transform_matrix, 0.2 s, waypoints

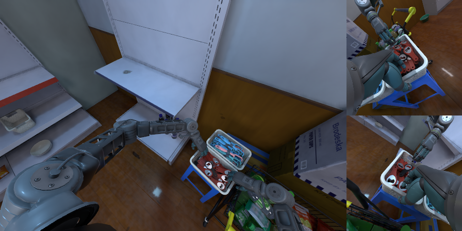R 530 -119 715, 0 0 -100, 0 100 0, 32, tips 15 23 125, 21 70 126, 4 70 125, -12 71 122. L 531 148 714, 0 0 -100, 0 100 0, 51, tips 15 -16 125, 21 -83 126, 4 -81 125, -12 -82 122. Base. Head 46 52. Camera 212 54 1480, 43 44 -79, 72 -70 0
right matrix: -1.000 -0.002 0.000 0.530 -0.002 1.000 0.004 -0.119 0.000 0.004 -1.000 0.715; gripper: 0.032; thumb: 0.015 0.023 0.125; index: 0.021 0.070 0.126; middle: 0.004 0.070 0.125; ring: -0.012 0.071 0.122
left matrix: -1.000 0.001 -0.004 0.531 0.001 1.000 -0.002 0.148 0.004 -0.002 -1.000 0.714; gripper: 0.051; thumb: 0.015 -0.016 0.125; index: 0.021 -0.083 0.126; middle: 0.004 -0.081 0.125; ring: -0.012 -0.082 0.122
base: 0.000 0.000 0.000
head: 0.797 0.909

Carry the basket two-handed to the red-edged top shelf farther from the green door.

right matrix: -1.000 0.006 0.000 0.530 0.006 1.000 0.004 -0.119 0.000 0.004 -1.000 0.702; gripper: 0.031
left matrix: -1.000 0.002 -0.002 0.531 0.002 1.000 -0.002 0.148 0.002 -0.002 -1.000 0.701; gripper: 0.034; thumb: 0.015 -0.024 0.125; index: 0.021 -0.072 0.126; middle: 0.004 -0.070 0.125; ring: -0.012 -0.071 0.122
head: 0.796 0.909
